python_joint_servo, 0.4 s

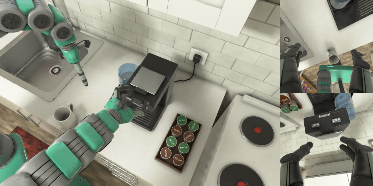R joints -15 0 13 26 -3 6 -107, 682 -58 310, 75 43 -50, -41 90 15, 71, tips 0 -45 145, 12 44 146, -12 44 146. L joints -4 6 2 15 -4 34 92, 559 214 251, 0 0 -100, 0 -100 0, 126, tips 0 75 145, 12 -74 147, -12 -74 147. Camera 514 -392 943, 26 46 -85, 86 -51 -2
right.servo_j([-0.263, 0.008, 0.228, 0.457, -0.057, 0.100, -1.869])
right.gripper.move(0.071)
right.move_thumb(0.000, -0.045, 0.145)
right.move_index(0.012, 0.044, 0.146)
right.move_middle(-0.012, 0.044, 0.146)
left.servo_j([-0.063, 0.103, 0.038, 0.268, -0.073, 0.586, 1.597])
left.gripper.move(0.126)
left.move_thumb(0.000, 0.075, 0.145)
left.move_index(0.012, -0.074, 0.147)
left.move_middle(-0.012, -0.074, 0.147)

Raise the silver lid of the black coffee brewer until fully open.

right.servo_j([-0.283, 0.020, 0.287, 0.487, -0.106, 0.011, -1.925])
right.gripper.move(0.065)
right.move_thumb(0.000, -0.043, 0.145)
right.move_index(0.012, 0.042, 0.146)
right.move_middle(-0.012, 0.042, 0.146)
